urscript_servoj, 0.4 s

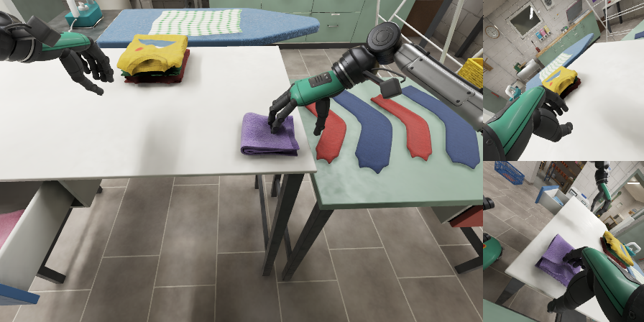R joints 71 42 -57 81 105 -77 -60, 540 -127 925, 0 11 -99, 0 99 11, 88, tips 15 -5 124, 21 98 125, 4 98 125, -12 98 122, -27 98 106. L joints 85 73 -71 104 74 -50 24, 589 299 1014, 19 -11 -97, -96 20 -21, 22, tips 15 -28 125, 21 -65 125, 4 -66 125, -13 -66 122, -27 -69 109. Torso joints 236. Base. Head 0 42. Camera 141 0 1283, 65 0 -76, 0 -100 0
servoj([1.2315, 0.7325, -0.9935, 1.4137, 1.8375, -1.3486, -1.0454]) # right
rq_move(21) # right
set_thumb([0.015, -0.005, 0.124]) # right
set_index([0.021, 0.098, 0.125]) # right
set_middle([0.004, 0.098, 0.125]) # right
set_ring([-0.012, 0.098, 0.122]) # right
set_little([-0.027, 0.098, 0.106]) # right
servoj([1.4868, 1.2825, -1.2419, 1.8201, 1.2942, -0.8676, 0.4106]) # left
rq_move(196) # left
set_thumb([0.015, -0.028, 0.125]) # left
set_index([0.021, -0.065, 0.125]) # left
set_middle([0.004, -0.066, 0.125]) # left
set_ring([-0.013, -0.066, 0.122]) # left
set_little([-0.027, -0.069, 0.109]) # left
set_torso([0.236])
set_base([0.000, 0.000, 0.0000])
set_head([-0.0017, 0.7336])

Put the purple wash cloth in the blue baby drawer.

servoj([1.2073, 0.7435, -0.9793, 1.4062, 1.8566, -1.3403, -1.0764]) # right
rq_move(22) # right
set_index([0.021, 0.098, 0.126]) # right
set_ring([-0.012, 0.099, 0.122]) # right
set_little([-0.028, 0.099, 0.106]) # right
servoj([1.4868, 1.2815, -1.2420, 1.8191, 1.2940, -0.8680, 0.4104]) # left
set_little([-0.027, -0.068, 0.109]) # left
set_base([0.000, 0.000, -0.0002])
